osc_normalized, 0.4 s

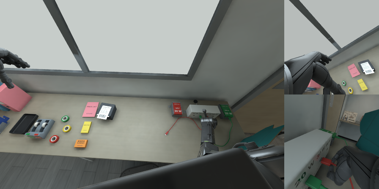R 360 -589 39, 44 -12 -89, -27 -96 -1, 0, tips 13 31 89, 15 48 91, 6 37 53, -8 35 48, -18 34 43. L 460 327 589, 0 0 -100, -100 0 0, 81, tips 13 10 103, 18 -89 104, 3 -90 105, -11 -90 102, -24 -88 86. Base. Head -12 52. Camera 118 -13 820, 60 -13 -79, -21 -98 0

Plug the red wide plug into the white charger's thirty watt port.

[0.003, 0.001, -0.001, -0.001, -0.003, 0.000, 1.00, 0.000, 0.000, 0.000, 0.000, 0.000, 0.000, 0.000, 0.006, -0.005, 0.000, 0.000, 0.000, -0.002, 0.006, 0.001, 0.000, 0.000, 0.000, 0.000, 0.000, 0.000, -1.00, 0.000, 0.000, 0.000, 0.000, 0.000, 0.000, 0.000, 0.000, 0.000, 0.000, 0.000, 0.000, 0.000, 0.000, 0.000, 0.000, 0.000, 0.001, 0.000, 0.000]
